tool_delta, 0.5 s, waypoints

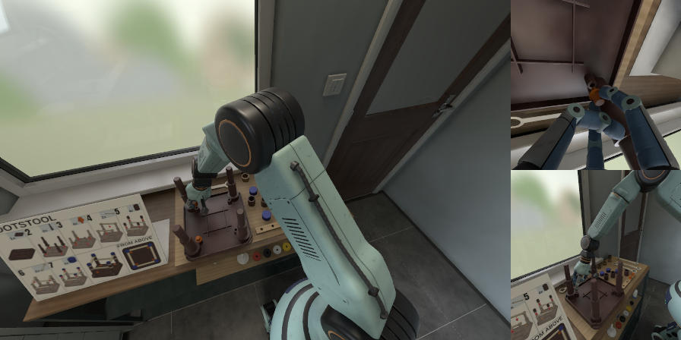R -253 647 385, -36 93 4, -93 -37 9, 23, tips 0 29 102, 14 6 150, -14 5 149. Base. Camera 743, 0 75 66, 100 0 0

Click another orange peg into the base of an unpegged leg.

R501491526500500500486t500500500i492498497m508498497 B500500500
